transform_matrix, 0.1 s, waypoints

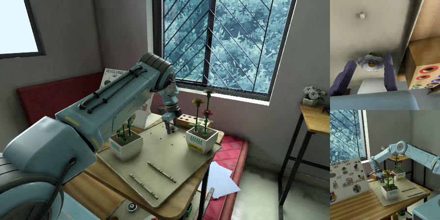R 728 86 807, 0 -22 -98, 100 -1 0, 60. Camera 42 -266 1232, 79 47 -40, 52 -86 0
matrix: 0.009 1.000 -0.003 0.728 0.976 -0.010 -0.218 0.086 -0.218 -0.001 -0.976 0.807; gripper: 0.060

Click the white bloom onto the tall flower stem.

matrix: 0.009 1.000 -0.005 0.727 0.976 -0.010 -0.218 0.086 -0.218 -0.003 -0.976 0.807
